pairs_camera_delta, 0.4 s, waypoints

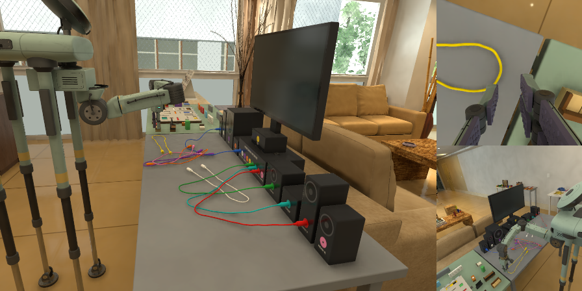R -380 -125 1670, -4 95 32, -52 -29 80, 26. Base. Camera 487, 4 -95 -32

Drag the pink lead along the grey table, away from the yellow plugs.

position x=-8 y=-8 z=+20 rotation rx=+0.9 ry=-24.9 rz=-8.2 | base forward=+0 left=+0 turn_left=+0.0
